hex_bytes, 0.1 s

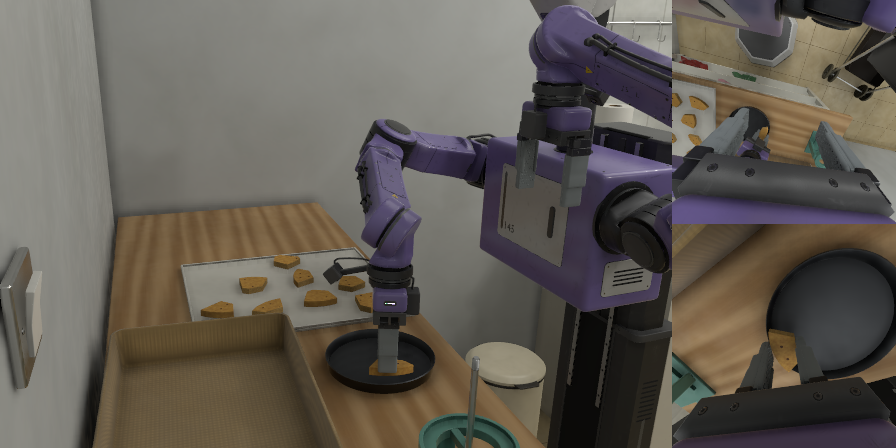R 83 516 889, -1 99 -10, 5 10 99, 33. L 311 248 916, 0 100 0, 34 0 -94, 94. Base. Camera 566, 0 32 95, 100 -1 0

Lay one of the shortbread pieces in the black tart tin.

800800800800800800ABB800800800800800800000800800800
